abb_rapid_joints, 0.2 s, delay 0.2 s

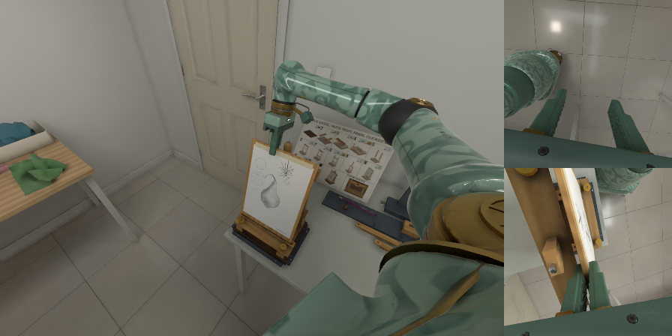R joints 78 60 -72 77 135 -117 37, 478 -399 379, -9 23 -97, -32 91 25, 5. L joints 50 80 -49 118 122 -114 -7, 355 401 369, -1 0 -100, 98 18 -1, 54. Torso joints 472. Base. Head -35 42. Camera 98 -48 767, 61 -43 -67, -57 -82 0
T_ROB_R: MoveAbsJ [77.5,59.8,-71.6,77.3,134.9,-116.8,36.6], vmax, fine, tool0;
T_ROB_R: g_MoveTo 5.4;
T_ROB_L: MoveAbsJ [50.3,79.7,-49.0,117.9,121.7,-114.1,-6.6], vmax, fine, tool0;
T_ROB_L: g_MoveTo 54.2;
Set_torso [472.3];
Set_base [0.0,0.0,0.0];
Set_head [-34.9,42.0];

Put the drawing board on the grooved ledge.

T_ROB_R: MoveAbsJ [77.5,59.6,-71.6,76.7,134.9,-116.9,36.3], vmax, fine, tool0;
T_ROB_R: g_MoveTo 0.0;
T_ROB_L: MoveAbsJ [50.3,79.8,-49.0,117.9,121.7,-114.0,-6.7], vmax, fine, tool0;
Set_base [0.0,0.2,0.0];
